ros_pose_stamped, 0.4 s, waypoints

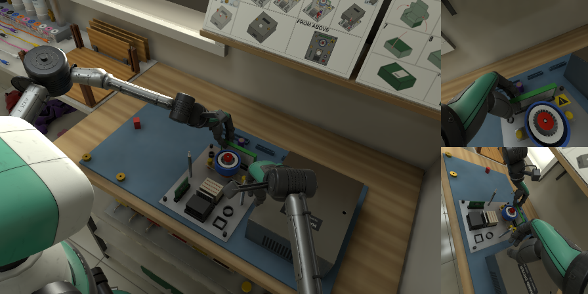R 522 -97 168, 0 0 -100, 49 87 0, 11, tips 15 34 125, 24 60 126, 6 60 125, -10 40 66, -21 39 59. L 633 134 82, 13 -32 -94, -93 -36 -1, 7, tips 14 -33 124, 23 -55 126, 6 -56 125, -10 -43 56, -22 -42 51. Base. Camera 174 -356 811, 44 50 -75, 78 -63 4
right_pose: {position: {x: 0.5218, y: -0.0969, z: 0.1683}, orientation: {x: 0.254, y: 0.967, z: -0.002, w: 0.001}}
right_gripper: {position: 0.0110}
right_thumb: {thumb_x: 0.0154, thumb_y: 0.0337, thumb_z: 0.1247}
right_index: {index_x: 0.0240, index_y: 0.0599, index_z: 0.1257}
right_middle: {middle_x: 0.0063, middle_y: 0.0596, middle_z: 0.1252}
right_ring: {ring_x: -0.0102, ring_y: 0.0400, ring_z: 0.0662}
right_little: {little_x: -0.0213, little_y: 0.0395, little_z: 0.0591}
left_pose: {position: {x: 0.6333, y: 0.1345, z: 0.0819}, orientation: {x: 0.810, y: -0.560, z: 0.147, w: 0.093}}
left_gripper: {position: 0.0069}
left_thumb: {thumb_x: 0.0140, thumb_y: -0.0334, thumb_z: 0.1239}
left_index: {index_x: 0.0232, index_y: -0.0546, index_z: 0.1256}
left_middle: {middle_x: 0.0058, middle_y: -0.0558, middle_z: 0.1252}
left_ring: {ring_x: -0.0099, ring_y: -0.0429, ring_z: 0.0559}
left_little: {little_x: -0.0219, little_y: -0.0418, little_z: 0.0511}
base: {forward: 0.0000, left: 0.0000, turn_left: 0.000}

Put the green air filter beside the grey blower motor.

right_pose: {position: {x: 0.5217, y: -0.0968, z: 0.1685}, orientation: {x: 0.254, y: 0.967, z: -0.002, w: 0.001}}
right_gripper: {position: 0.0112}
right_thumb: {thumb_x: 0.0153, thumb_y: 0.0331, thumb_z: 0.1242}
right_index: {index_x: 0.0240, index_y: 0.0605, index_z: 0.1254}
right_middle: {middle_x: 0.0063, middle_y: 0.0591, middle_z: 0.1251}
right_ring: {ring_x: -0.0103, ring_y: 0.0401, ring_z: 0.0655}
right_little: {little_x: -0.0210, little_y: 0.0395, little_z: 0.0591}
left_pose: {position: {x: 0.6312, y: 0.1367, z: 0.0823}, orientation: {x: 0.810, y: -0.560, z: 0.147, w: 0.093}}
left_gripper: {position: 0.0000}
left_thumb: {thumb_x: 0.0156, thumb_y: -0.0504, thumb_z: 0.1180}
left_index: {index_x: 0.0210, index_y: -0.0439, index_z: 0.1208}
left_middle: {middle_x: 0.0058, middle_y: -0.0479, middle_z: 0.1213}
left_ring: {ring_x: -0.0100, ring_y: -0.0431, ring_z: 0.0557}
left_little: {little_x: -0.0216, little_y: -0.0419, little_z: 0.0512}
